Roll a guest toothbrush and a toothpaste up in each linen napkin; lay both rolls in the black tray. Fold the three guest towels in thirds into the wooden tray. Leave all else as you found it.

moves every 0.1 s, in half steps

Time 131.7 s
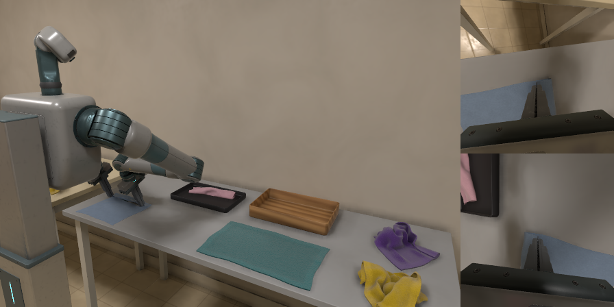C517 R390679627518593533452537420007e458614576 L342679654517593533547463580002e257580654

R498494493502500501514 L498494495502500501514
R497492490e502490505 L497492492
R496488488500500500505e502482512 L494488487500500500519
R490480481497500501500e502478516 L491480479497500501500
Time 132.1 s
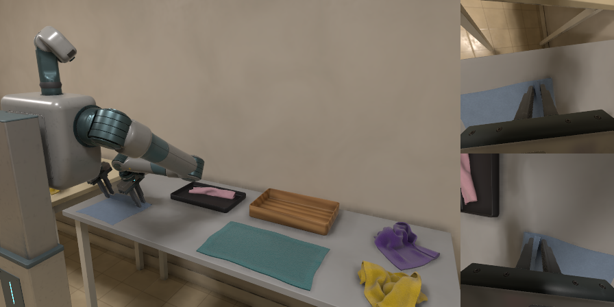C517 R390678626517593533452538421021e459613577 L341678653517593533548463580021e256580653

R486472471492500503504e503470520 L486472471494500504506
R481470460489500506500e502476516 L481470460489500506500
R475472449484500507500 L475472449486500507500
R465482437481500510500e494494509 L465482437481500510500
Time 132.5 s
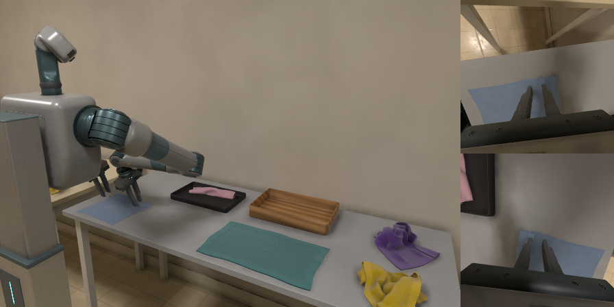C517 R387673620515595528451531419025e459610579 L338674647514595528549469582025e255578653

R457492425479500511500e490488515 L455492424479500511500
R444502409475500514500e485496511 L444504409473498513500
R435510397473500515500 L435510399473496515500
R431512391470500516500 L430512395470496516500e480496490
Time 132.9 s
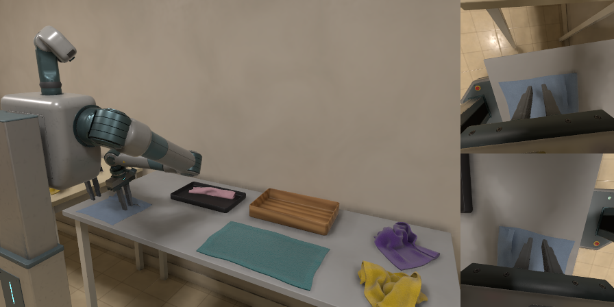C517 R378674605507599514449516415025e456609581 L329674633508599514549484586025e251576652

R433512396471500514500 L431512397473496515500
R446508414476500512500 L443508415476496512500
R459506434481500510500 L457506436481498510500
R475504460 L474502462489498506500
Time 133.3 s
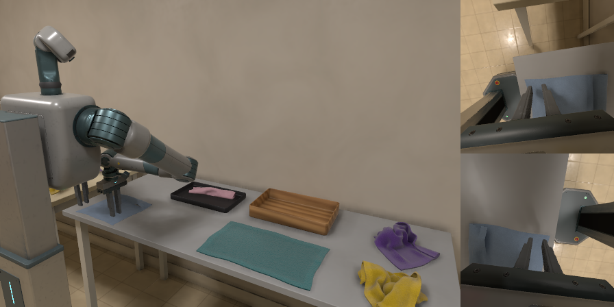C517 R369675592501600501449502414025e452615580 L320676620501600501548498588025e247577650

hold
hold
hold
hold
R500504496 L501504496
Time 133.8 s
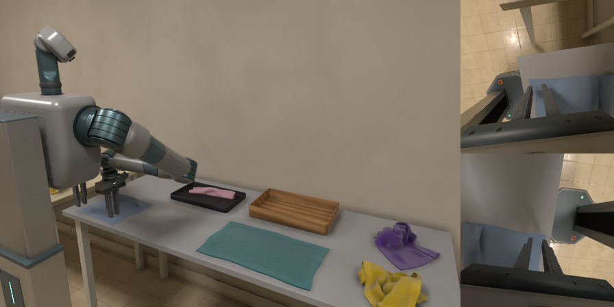C517 R368676591500600500449500414025e451616579 L319676619500600500548500588025e247577649

R500510496500502500500 L500510496
R498518495 L498518495
R498526495500504500500 L498526495
R498530495 L498530495
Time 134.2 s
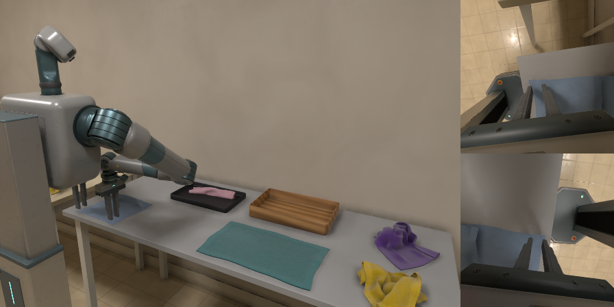C517 R368679591500600500448500415025e451618578 L319679619500600500548500588025e247578649

R498532495502504501500 L498530493
R498526495502504501500 L497526492
R498520495 L498520495
R498512495
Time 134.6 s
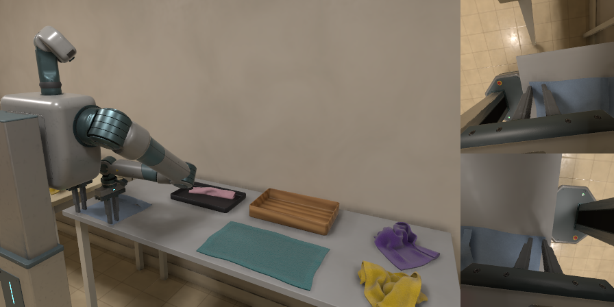C517 R367683590500600500446500416025e451620576 L319684618500600500548500588025e248581649

R499506497
hold
L501502498
R501500498
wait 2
R502500501 L502502501
R503502503500500500494 L503502503500500500494
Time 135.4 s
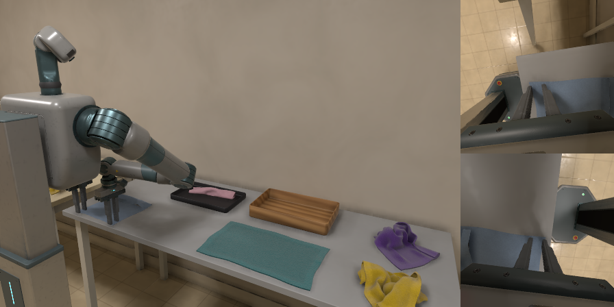C517 R367684590500600500446500416025e450621576 L319684618500600500548500588024e248581649

R505502504
R505502504500500500490 L503502503500500500497
R505502504500500500497 L505502504
R505500504500500500497 L505502504500500500495
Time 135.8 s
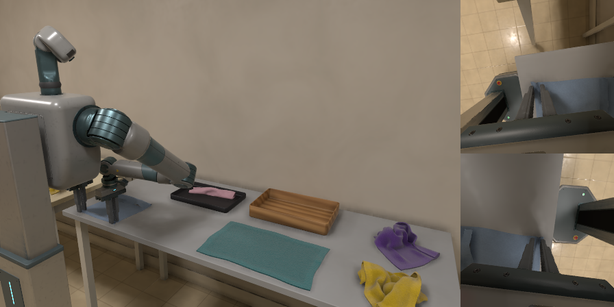C517 R367684591500600500446500416016e451620576 L319684619500600500548500588012e248581649

R505502504 L504502506
R505502504500500500497 L503502503500500500497
L503502503
R503502503500500500497 L503502503502500501497
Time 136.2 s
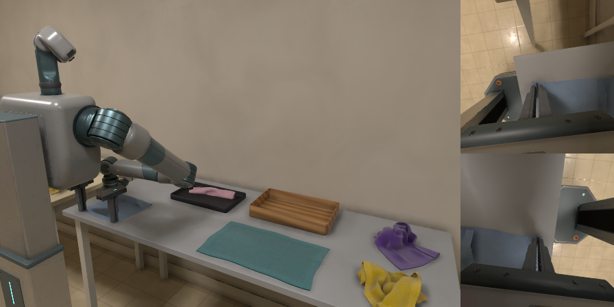C517 R368684592500600500446500416002e451620576 L320684619500600500548500588002e248581649

L503502503
R504500501500500500505 L503502503500500500505
hold
hold
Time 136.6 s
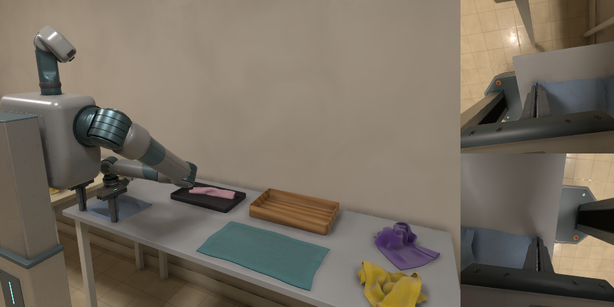C517 R368684592500600500446500416004e451620576 L320684620500600500548500588004e249581649

hold
R501502498502500501495 L500502500502500501495
hold
hold
